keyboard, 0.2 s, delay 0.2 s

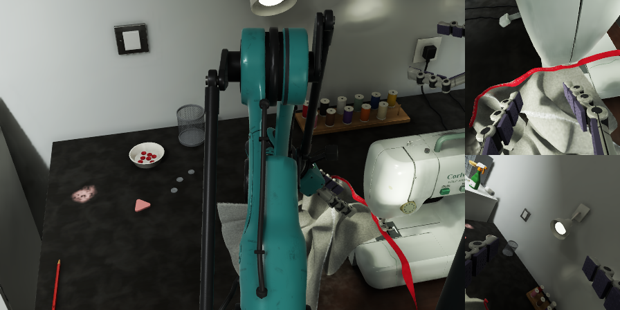R 358 483 918, -76 7 64, 58 -36 73, 116. L 232 825 866, 69 71 16, 22 0 -98, 63. Camera 1709, -1 63 78, 100 2 0

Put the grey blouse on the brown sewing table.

L> d11 f12 w2
